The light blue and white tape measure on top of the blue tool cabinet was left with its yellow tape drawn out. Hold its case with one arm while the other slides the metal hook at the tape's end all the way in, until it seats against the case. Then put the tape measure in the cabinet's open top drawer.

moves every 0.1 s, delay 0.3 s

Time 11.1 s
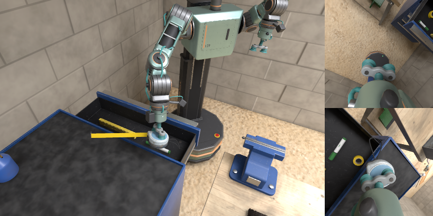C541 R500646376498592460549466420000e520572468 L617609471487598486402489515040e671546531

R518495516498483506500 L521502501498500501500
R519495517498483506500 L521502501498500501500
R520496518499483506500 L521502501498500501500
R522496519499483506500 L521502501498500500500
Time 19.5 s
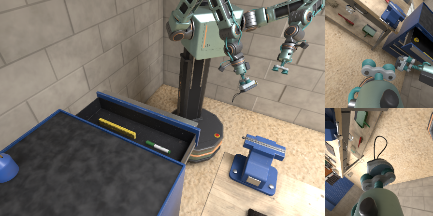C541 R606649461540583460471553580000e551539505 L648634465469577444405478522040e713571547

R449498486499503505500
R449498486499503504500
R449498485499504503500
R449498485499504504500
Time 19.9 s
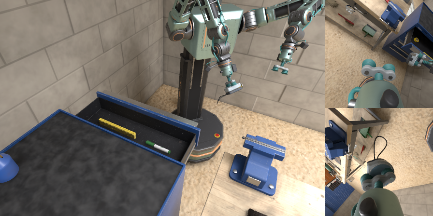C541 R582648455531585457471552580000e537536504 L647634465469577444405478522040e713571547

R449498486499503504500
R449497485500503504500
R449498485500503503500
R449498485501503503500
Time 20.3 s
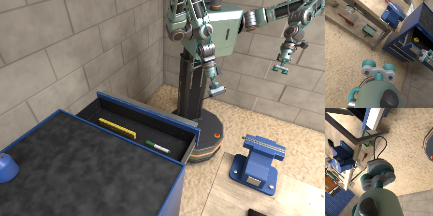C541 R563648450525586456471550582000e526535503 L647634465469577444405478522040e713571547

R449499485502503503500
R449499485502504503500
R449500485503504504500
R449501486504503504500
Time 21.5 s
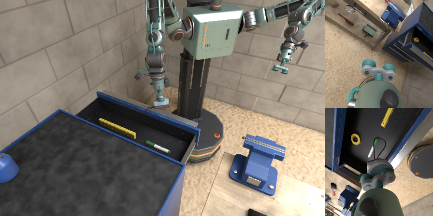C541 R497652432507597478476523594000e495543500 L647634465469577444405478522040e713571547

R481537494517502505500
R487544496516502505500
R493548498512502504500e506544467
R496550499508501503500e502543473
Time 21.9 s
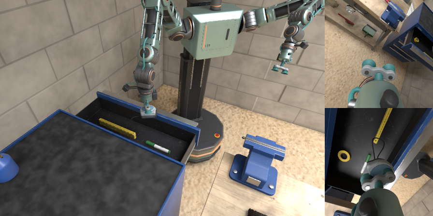C541 R483666428499600507480493598000e498558481 L647634465469577444405478522040e713571547

R499547500
R500541501500500500500
R500530501
R500522501
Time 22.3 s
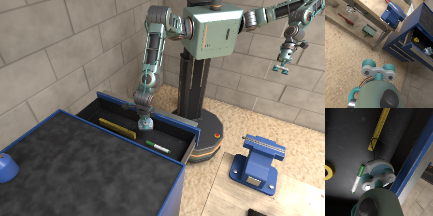C541 R481684427495598521482478596000e500573471 L647634465469577444405478522040e713571547

R501515500
R501511500
R500505500
hold
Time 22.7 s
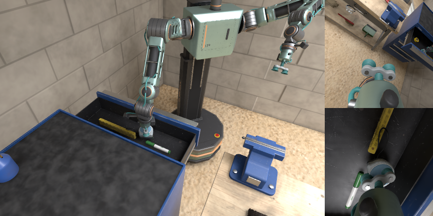C541 R481698428495598521482478596000e500585466 L647634465469577444405478522040e713571547

hold
hold
R500500500500500500530
hold
hold
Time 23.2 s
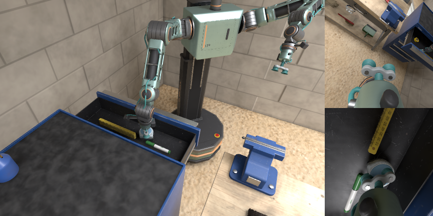C541 R481699428495598521482478596000e500586465 L647634465469577444405478522040e713571547

hold
hold
hold
R500499500
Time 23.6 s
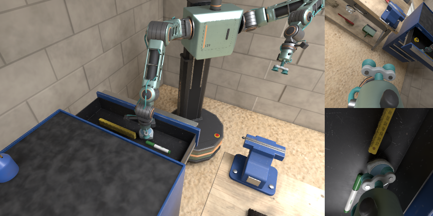C541 R481699428495598521482478596040e500586465 L647634465469577444405478522040e713571547

R499491499
R498480497
R498465496498500501500
R497454496497500501500
R498447498494500501500
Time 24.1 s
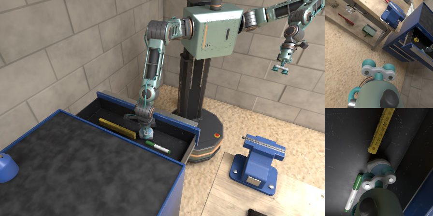C541 R481697427495598521482478596040e500583466 L647634465469577444405478522040e713571547

R499446501490499502500e497453528
R501451506485499503500
R502458510483499503500
R504466512482500503500
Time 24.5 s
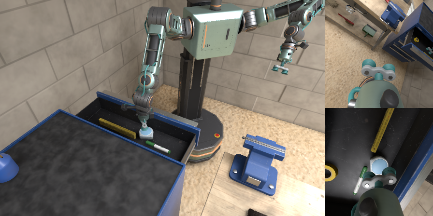C541 R480677426493599514482485597040e500566475 L647634465469577444405478522040e713571547

R505474513481500504500
R505479514481499504500
R505482514481499503500
R505485515482499503500
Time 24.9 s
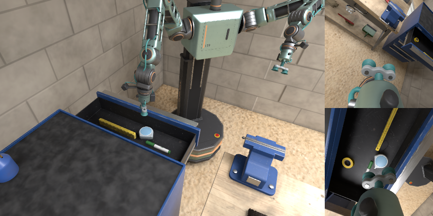C541 R481662429489599492481506598040e499552487 L647634465469577444405478522040e713571547

R505488515482499503500
R505491513485500503500
R504493510489500502500
R502496505494500501500
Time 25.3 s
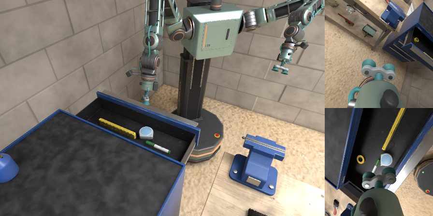C541 R483653436484591461478535591040e497540502 L647634465469577444405478522040e713571547

hold
hold
hold
hold
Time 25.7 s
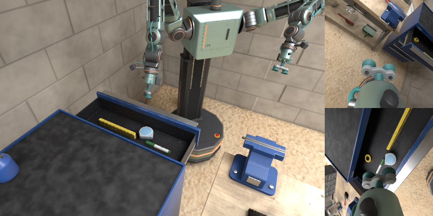C541 R485651440481584449477546585040e496538506 L647634465469577444405478522040e713571547

hold
hold
hold
hold
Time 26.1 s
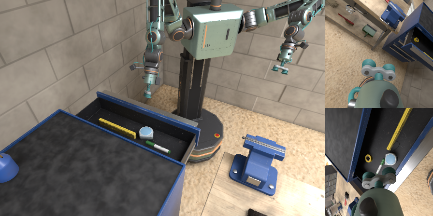C541 R484651440481584449477547585040e496538506 L647634465469577444405478522040e713571547

hold
hold
hold
hold
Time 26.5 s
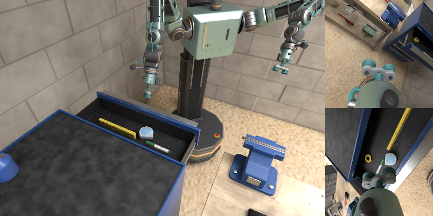C541 R484651440481584449477547585040e496538506 L647634465469577444405478522040e713571547

hold
hold
hold
hold
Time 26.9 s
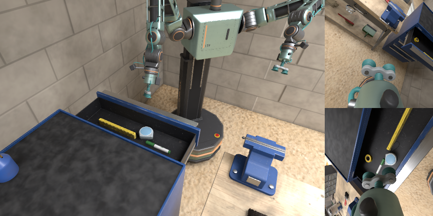C541 R484651440481584449477547585040e496538506 L647634465469577444405478522040e713571547

done
